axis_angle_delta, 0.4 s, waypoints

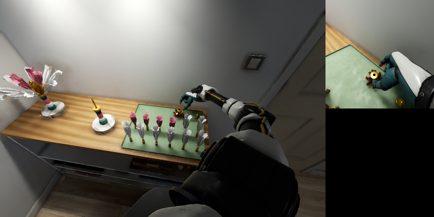R 407 -623 908, 28 45 -85, 84 -54 0, 33, tips 15 14 124, 15 80 125, 6 44 74, -9 40 66, -21 39 59. Base. Head -46 46. Camera 47 -65 1551, 49 -50 -72, -72 -70 0

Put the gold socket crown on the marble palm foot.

position: 0.1 0.1 -0.2; gripper: 3.2; thumb: 0.0 0.1 0.0; index: 0.0 0.0 0.0; middle: 0.0 0.0 0.0; ring: 0.0 0.0 0.0; little: 0.0 0.0 0.0
base: 0.0 0.0 0.0
head: 0.1 0.0
